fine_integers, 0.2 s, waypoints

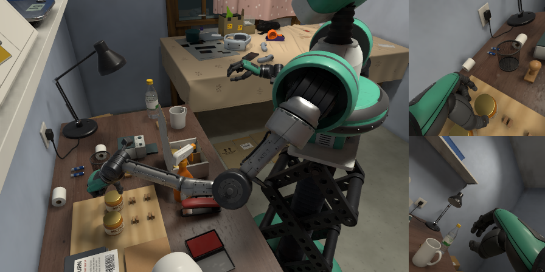R 467 -286 265, 75 34 -57, 51 24 82, 13, tips 15 33 124, 24 61 125, 7 61 125, -10 40 66, -22 39 59. L 565 446 105, 3 -25 -97, -95 -30 5, 40, tips 15 -9 125, 15 -85 126, 6 -43 74, -10 -40 66, -22 -39 59. Base. Camera -51 871 821, 40 -70 -58, -87 -50 0
46691,-28552,26534,12984,20247,10587,1315,1523,3265,12426,2410,6085,12509,655,6074,12514,-998,4034,6579,-2158,3943,5949,56528,44647,10527,23850,-17284,2500,3981,1464,-930,12452,1470,-8507,12563,637,-4316,7394,-1006,-4016,6594,-2165,-3922,5933,0,0,0

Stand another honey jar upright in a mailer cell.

46675,-28563,26580,13006,20250,10615,1336,1519,3273,12426,2409,6090,12508,658,6080,12511,-1011,4008,6552,-2085,3925,5867,56425,44394,7880,23806,-17298,2505,4537,1470,-555,12445,1476,-8795,12553,639,-4326,7268,-1007,-4020,6582,-2091,-3925,5826,10,-13,-11
